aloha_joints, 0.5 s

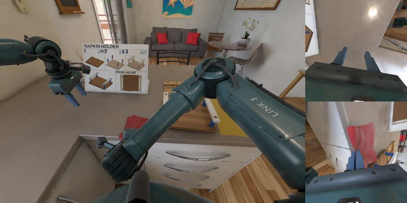R joints 97 -5 -113 119 -129 97 46, 370 36 921, 70 -9 -70, 70 -10 71, 2. L joints 122 47 -123 93 -73 74 -59, 522 274 1031, 14 -2 -99, -98 14 -15, 54. Torso joints 389. Base. Head -5 40. Camera 114 -8 1327, 77 -7 -64, -9 -100 0
[2.134, 0.820, -2.147, 1.614, -1.278, 1.296, -1.038, 0.49, 1.689, -0.082, -1.980, 2.070, -2.248, 1.699, 0.801, 0.02, 0.389, 0.000, 0.000, 0.000, -0.091, 0.691]

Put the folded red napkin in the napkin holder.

[2.134, 0.820, -2.147, 1.614, -1.278, 1.296, -1.038, 0.49, 1.794, 0.117, -1.784, 1.936, -1.982, 1.544, 0.417, 0.00, 0.389, 0.000, 0.000, 0.000, -0.092, 0.691]
